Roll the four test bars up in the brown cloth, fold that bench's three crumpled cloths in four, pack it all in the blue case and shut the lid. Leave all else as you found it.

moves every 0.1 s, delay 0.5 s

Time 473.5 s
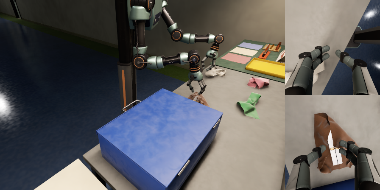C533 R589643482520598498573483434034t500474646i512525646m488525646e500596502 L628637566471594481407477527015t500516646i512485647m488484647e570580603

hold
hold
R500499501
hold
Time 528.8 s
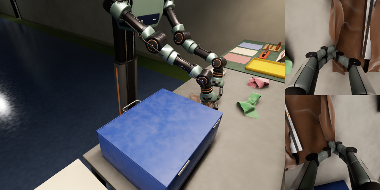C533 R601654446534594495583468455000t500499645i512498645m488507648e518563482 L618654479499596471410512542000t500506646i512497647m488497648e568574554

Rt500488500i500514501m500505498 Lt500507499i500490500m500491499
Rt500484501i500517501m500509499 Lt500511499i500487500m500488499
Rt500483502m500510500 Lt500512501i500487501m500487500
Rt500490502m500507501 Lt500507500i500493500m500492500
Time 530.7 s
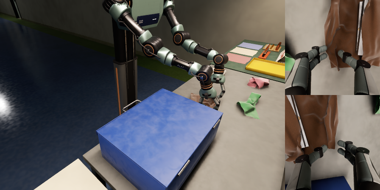C533 R597646447532595500584472454028t500477646i512522647m488522647e512572487 L616646481494596473410506543029t500524645i512477646m488478646e567575556

R479494508508499506500 L488494514504503505500
L494497507
R497499501501500501500 L498499502501500501500
R500499501
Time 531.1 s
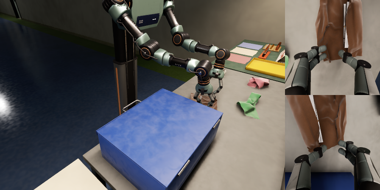C533 R587641451523597513586486451029t500476646i512523647m488523647e508576488 L610641488482597482412492548030t500524645i512477646m488477646e567577557

Rt500499500i500501500 Lt500502500i500498500m500498500
R501502505500501498500t500496500i500503500m500503500 L492504498496503499500t500503500i500497500m500497500
R502508509500503496500 L483510493492507498500
R503513513500505495500 L476515490489509498500
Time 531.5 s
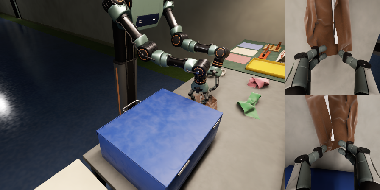C533 R582640453517597520587494451029t500476646i512523647m488523647e506577487 L607639492477596486414487549030t500524645i512477646m488477646e566578558

R504513513499505495500 L476514489488509497500
R503512510499504496500 L481513492491507498500
R502509505500502497500 L491510496495504499500
R501507502 L497508498
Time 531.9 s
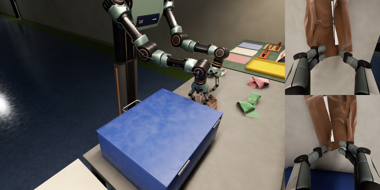C533 R583641455520596520586493449034t500474646i512525647m488525647e505578489 L604642490477596482416490554034t500526645i512475646m488475647e563580559

R501506500 L500506499
R500505500 L500505500
R499505501 L500505501
R499504501 L499504502
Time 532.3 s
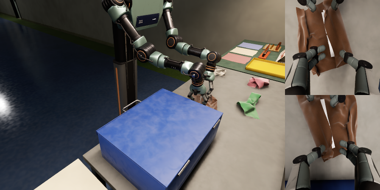C533 R584646459526595518582488444036t500473646i512526647m488526647e503581493 L597647486477593473422500563036t500527645i512474646m488474647e557583561

L499501501
hold
hold
Lt500501501
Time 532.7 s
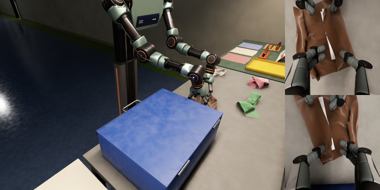C533 R585649458527595518582487444036t500473646i512526647m488526647e504580492 L597650485477593472422500563036t500527645i512474646m488474647e558583561

Rt500498500
Lt500502501
R498501501t500497501 L499500501
R500500500t500496501 L501500500
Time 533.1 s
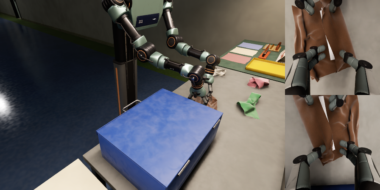C533 R585649458527595518582487444034t500474645i512526647m488526647e504580492 L597651485477593472422500563035t500526645i512474646m488474647e558583560

R502500500 L503500499
R503500499t500496501 L504500499t500503500
R503501499 L504500499
R503501499 L503500499t500503501
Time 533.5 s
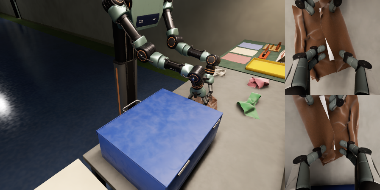C533 R585650458527595518582487444034t500475645i512526647m488526647e504580492 L597650485477593472422500563035t500526645i512474646m488474647e558583561

R502501499 L503499499t500501500
R502501499t500497501 L504498498t500499500
R502501499 L504498498
R503501499 L503499498
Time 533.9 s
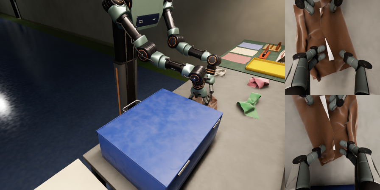C533 R587649458527595518582487444035t500473645i512526647m488526647e506578490 L599651485477593472422500563036t500528645i512474646m488474647e560582560

R503501498 L503499499t500499500
R503501498 L503499499
R502501499t500500501 L504499498
R502501499 L504499498
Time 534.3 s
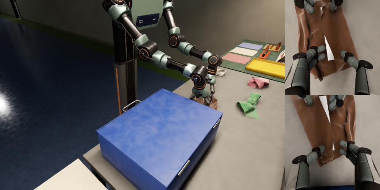C533 R588649457527595518582488444037t500472646i512526647m488526647e507576489 L601651484477593472422500563037t500528646i512474646m488474647e562580559

R502501499t500501500 L503499499
R503502498 L503499499
R503502498 L503499499
R502502498t500501500 L504499499
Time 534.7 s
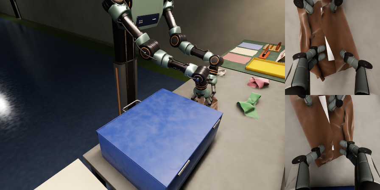C533 R590649456526595518582488444038t500471646i512526647m488526647e509574487 L602651483477593472422500563036t500528646i512474646m488474647e564579558

R502502498t500501500 L504500499
R502502498t500501500 L503501499t500499500
R502503498t500501500 L503501499
R502503498 L503502499
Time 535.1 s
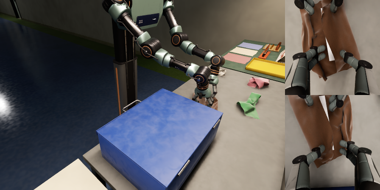C533 R592649456526595518582488444037t500472646i512526647m488526647e511571485 L604651483477593472422500563036t500528646i512474646m488474647e566577557

R501504499 L503502499
hold
R498503500 Lt500499500
Rt500497501
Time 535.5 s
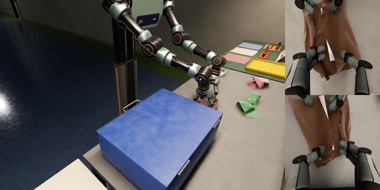C533 R594649455527595518582488444035t500473645i512526647m488526647e513568483 L605651482477593472422500563036t500528646i512474646m488474647e568575556

Rt500495502 Lt500501500
Rt500494502
hold
Rt500493502 L498499500t500501500
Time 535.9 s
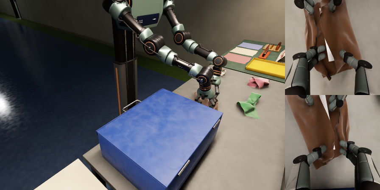C533 R595650454527595518582488444032t500477644i512526647m488526647e515566482 L607651482477593472422500563035t500526645i512474646m488474647e569574556

hold
Rt500492502
Rt500492502 L499499500
Rt500491503
R496502502 L499498500
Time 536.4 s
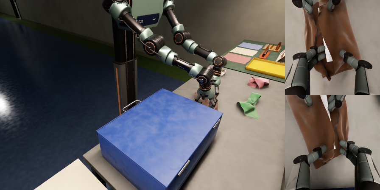C533 R595650454527595518582487444032t500476645i512526647m488526647e515566482 L606652482477593472422500563036t500527645i512474646m488474647e569574556

R494494501499499500500t500491502 L500490502501498500500
R492486501498498500500 L502480504502496500500
R492481500497497500500t500497500 L504477506503493500500
R491482499496496500500t500504499 L504481508505491501500
R490486498495495500500t500506499 L506485508506490501500
R490489497495495499500t500505499 L507487507506489501500
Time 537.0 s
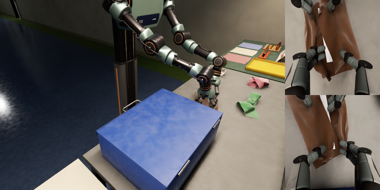C533 R595649454527595518582487444036t500473646i512526647m488526647e514568483 L606651481477593472422500563036t500527645i512474646m488474647e568575556

R493493498496497500500 L504492505504493501500
L501496503
R499498501500499500500
hold
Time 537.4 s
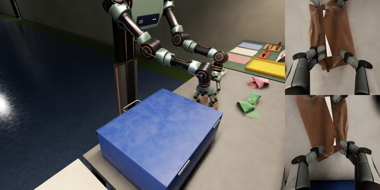C533 R591643453526596515585485449040t500469646i512526647m488526647e509574488 L608643484479595475416496554036t500527645i512474646m488474647e567576557

hold
hold
R508503501499503496500 L503503495496502495500
R518506501498505492500 L506508489492505490500
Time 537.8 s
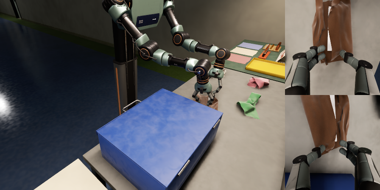C533 R589641453526596511587482453036t500472646i512526647m488526647e508576490 L610641485480596478412493546036t500527645i512474646m488474647e567576557

R522508502498505490500 L507510487490506489500
R521507502497505490500 L507510487491506489500
R514507502498503493500 L505509492493504492500
R507507502499502496500 L503507495496502495500
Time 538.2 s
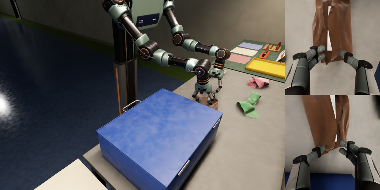C533 R591641452528595511586480452036t500472646i512526647m488526647e508576490 L611641485483596476412496548036t500527645i512474646m488474647e567577557

R502506501 L501506499498501498500
R500505501 L499505500
R500505501 L499506501
R499505501 L499505501
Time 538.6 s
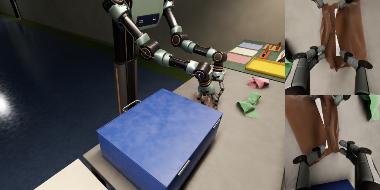C533 R600645453540592506579469448036t500472646i512526647m488526647e509575490 L614646479494594466417514554036t500527645i512474646m488474647e565578558

L499503501
hold
R499501500
hold
